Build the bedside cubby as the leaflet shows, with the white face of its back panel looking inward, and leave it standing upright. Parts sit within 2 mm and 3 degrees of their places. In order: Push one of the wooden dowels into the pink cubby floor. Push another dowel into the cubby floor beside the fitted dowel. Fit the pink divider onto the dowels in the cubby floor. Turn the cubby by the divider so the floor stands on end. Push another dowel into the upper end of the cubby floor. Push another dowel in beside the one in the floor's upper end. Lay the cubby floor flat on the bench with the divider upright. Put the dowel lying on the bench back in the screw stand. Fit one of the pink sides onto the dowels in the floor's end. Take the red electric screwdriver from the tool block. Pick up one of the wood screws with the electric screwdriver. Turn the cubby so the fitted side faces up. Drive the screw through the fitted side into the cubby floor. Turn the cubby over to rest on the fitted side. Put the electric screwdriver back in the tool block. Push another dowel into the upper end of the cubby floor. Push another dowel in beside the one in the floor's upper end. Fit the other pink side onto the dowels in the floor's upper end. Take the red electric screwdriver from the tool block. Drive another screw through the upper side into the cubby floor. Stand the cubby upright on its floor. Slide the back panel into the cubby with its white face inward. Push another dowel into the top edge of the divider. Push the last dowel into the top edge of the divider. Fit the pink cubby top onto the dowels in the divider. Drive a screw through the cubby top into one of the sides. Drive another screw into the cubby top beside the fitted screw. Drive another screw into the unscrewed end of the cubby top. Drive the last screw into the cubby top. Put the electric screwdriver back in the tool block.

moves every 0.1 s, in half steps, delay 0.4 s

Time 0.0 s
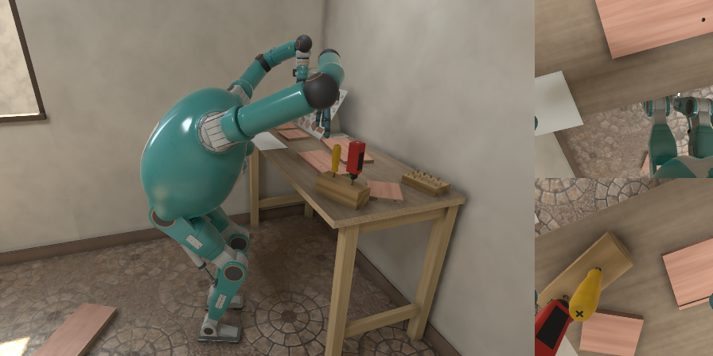C524 R549582540500600500500500600126t500425646i512574647m488574647e532536468 L536570625501600500500500400126t500575645i512426647m488426647e493538681

hold
R500496500 L500496500
R500484500e509508504 L500484500e507498500
R498470499e513506506 L498470499e511490502
R500458500499500497500e510494506 L498458499501500498500e509478501
R499448502e506482509 L497448501e508472498
R497446501e502474508 L499446502e507468497
R498452499e497470505 L500452500498500499500e502466497
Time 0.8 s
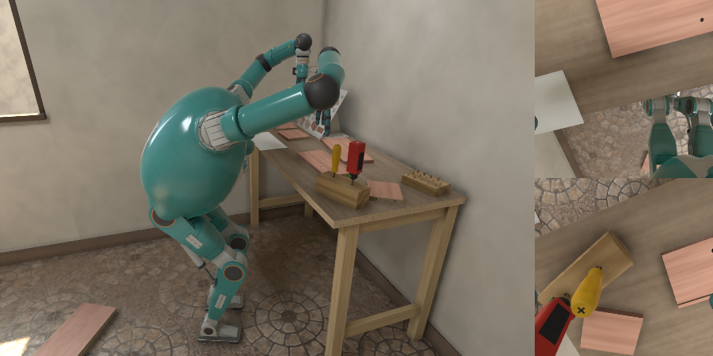C524 R549577540500600500500500600126t500425646i512574647m488574647e533537469 L536565625501600500500500400126t500575645i512426647m488426647e494537681

R500460500e495470504 L500460500e498468499
R500460500501500498500e495470504 L497462501501500498500e499466497
R497456501e491466503 L498458499e498460496
R498460499e490464505 L498460499e495460497
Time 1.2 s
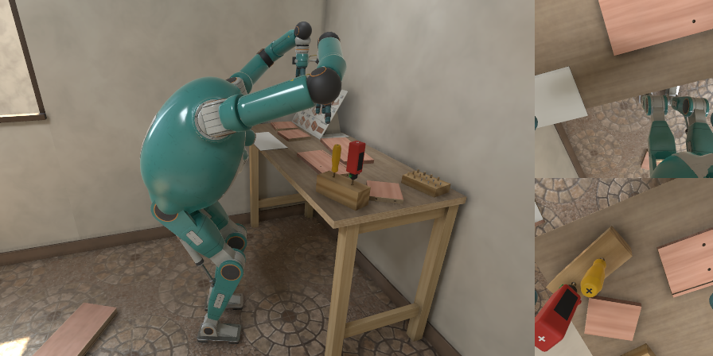C524 R548565540501600500500500600126t500425646i512574647m488574647e533531471 L536554625502600500500500400126t500575645i512426647m488426647e496530680

R500462500498500499500e488466504 L498462499e494462498
R499458502e484462506 L500458500e492460497
R499456502e480458506 L499456502e489456495
R500462500e478464505 L499462502e490460494
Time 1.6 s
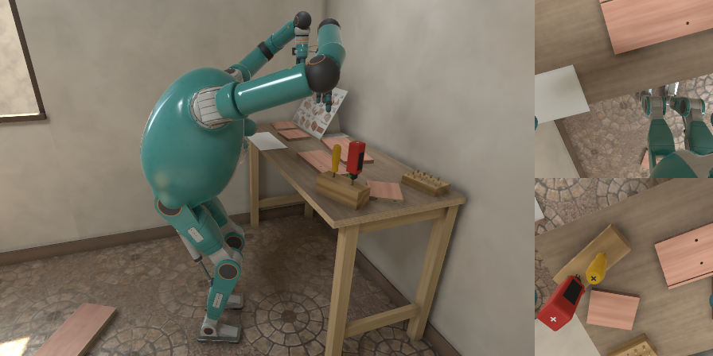C524 R548556540502600500500500600126t500425646i512574647m488574647e531524471 L535545625503600500500500400126t500575645i512426647m488426647e495521679

R501464498e477470507 L500464500e491466492
R503472499502500501500e475476510 L503470499e492472490
R504486500501500503500e472484510 L506486499501500503500e493480488
R504504500500500504500e486504510 L507502500e502500489
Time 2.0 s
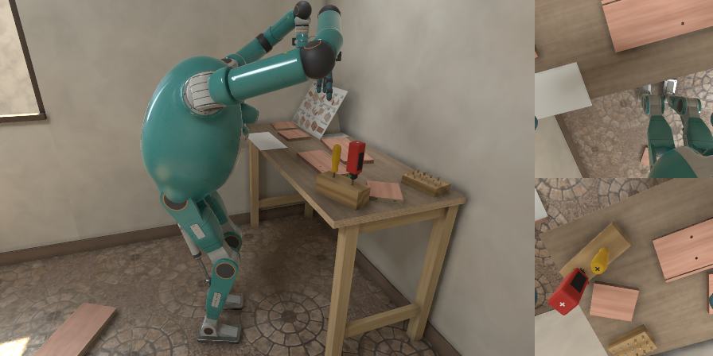C524 R548546540503600500500500600126t500425646i512574647m488574647e527515473 L535536625503600500500500400126t500575645i512426647m488426647e493512678

R504512500e500514507 L507510500501500503500
hold
hold
hold
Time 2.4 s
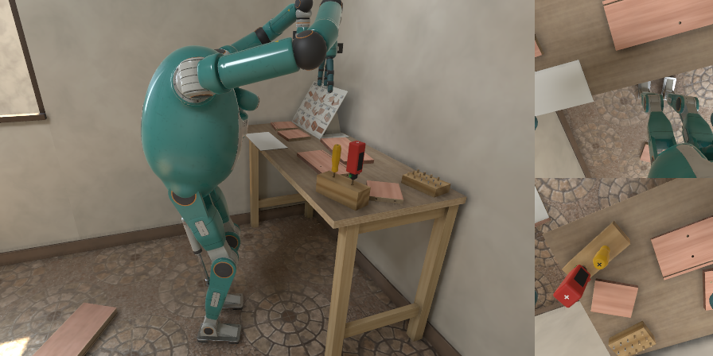C524 R548545540500600500500500600126t500425646i512574647m488574647e522512475 L536534625501600500500500400126t500575645i512426647m488426647e492508676

hold
E488504
E462511
E429520
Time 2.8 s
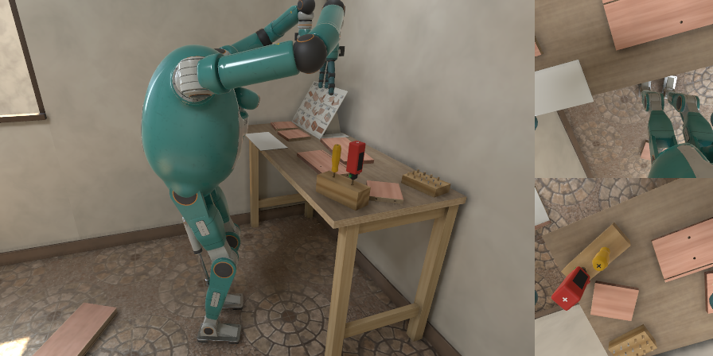C524 R549545540500600500501500600126t500425646i512574647m488574647e523514476 L536534625501600500500500400126t500575645i512426647m488426647e493509676

E404528
E397530
R500498500 E410526
E441517
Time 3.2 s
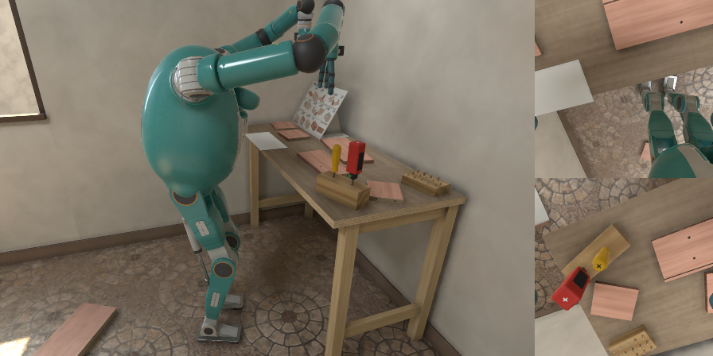C524 R549545540500600500501500600126t500425646i512574647m488574647e523514476 L537534625501600500500500400126t500575645i512426647m488426647e493509676

hold
hold
hold
hold
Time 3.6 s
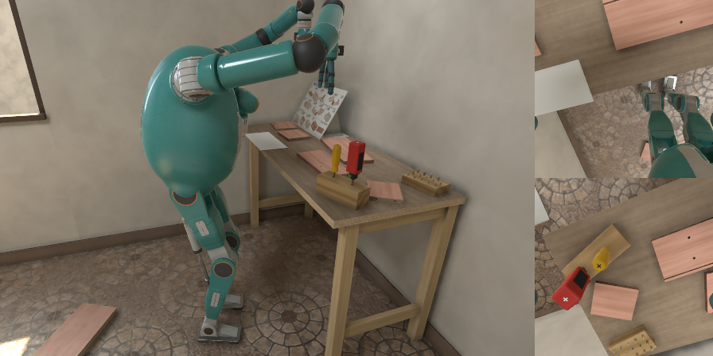C524 R549545540500600500501500600126t500425646i512574647m488574647e523514476 L536534625501600500500500400126t500575645i512426647m488426647e493509676

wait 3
B502499506
B507498517
B513497530
B518496543
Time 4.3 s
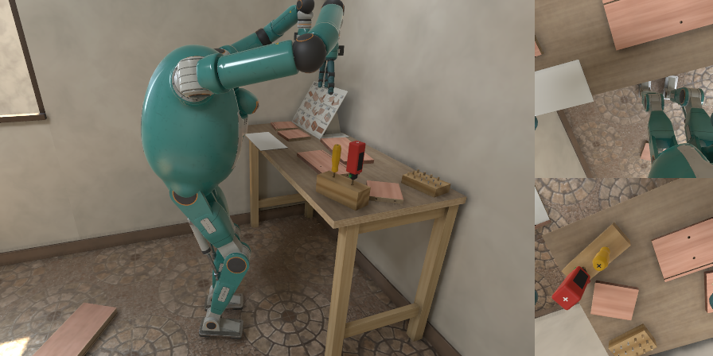C524 R549545540500600500501500600126t500425646i512574647m488574647e523514476 L536534625501600500500500400126t500575645i512426647m488426647e493509676

B522495554
B526494562
B528493568
B530493572
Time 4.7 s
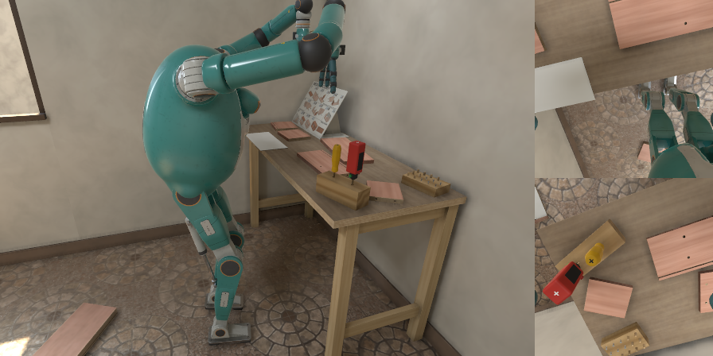C524 R555545548500600500492500600126t500425646i512574647m488574647e534514482 L535534631501600500509500400126t500575645i512426647m488426647e487509679

B531493574
B531493574
B529494571
B527494566
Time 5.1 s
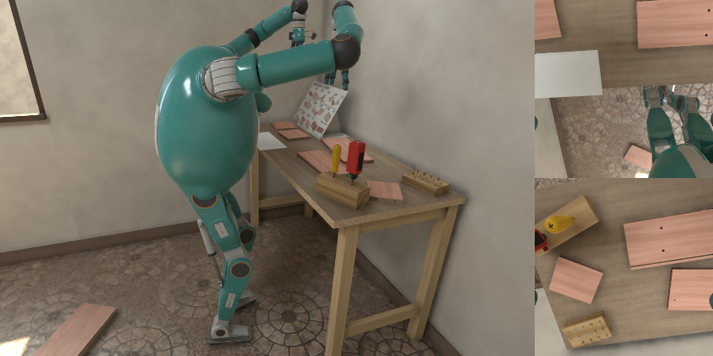C524 R566545569500600500472500596126t500425646i512574647m488574647e559514500 L530533647501600501529500404126t500575645i512426647m488426647e474509683

B524495558
B520496549
B515496537
B510497525
